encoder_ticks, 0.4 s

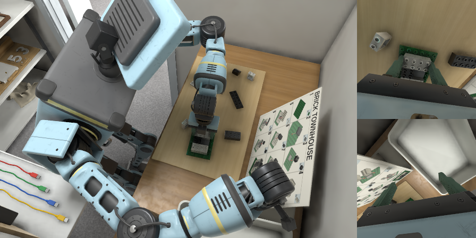R joints 132 34 -83 69 93 -106 67, 620 -268 214, -1 -1 -100, -52 -85 1, 110. L joints 125 19 -100 109 -91 81 -1, 429 30 35, 0 0 -100, 100 -2 0, 63. Torso joints 333. Base. Camera 490 -487 986, -16 51 -85, 97 23 -4
3552,2437,1107,2832,3106,846,2813,110,3465,2264,909,3292,1014,2966,2040,63,333,0,0,2048

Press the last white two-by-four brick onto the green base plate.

3551,2437,1107,2832,3106,846,2813,110,3466,2264,910,3293,1015,2967,2040,75,333,0,0,2048
